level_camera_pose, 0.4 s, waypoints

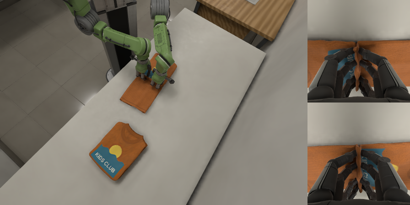R -1 803 500, 6 100 -3, 55 0 83, 3, tips 18 -9 146, 18 10 146, -18 10 147, -18 -9 148. L 83 803 441, -5 100 3, -56 -1 -83, 4, tips 18 4 147, 18 -15 146, -18 -9 148, -18 8 147. Base. Camera 1622, 7 93 36, 100 -8 0
R500701375506600497555500583003t500500500i500500500m500500500r500500500 L521701360495600503444499417004t500500500i500500500m500500500r500500500 B500500500

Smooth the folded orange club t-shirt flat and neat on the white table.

R499699375505600497555500583000t500527484i500462475m500460473r500540471 L521699360495600503444500417000t501473482i500538477m500540471r500462473
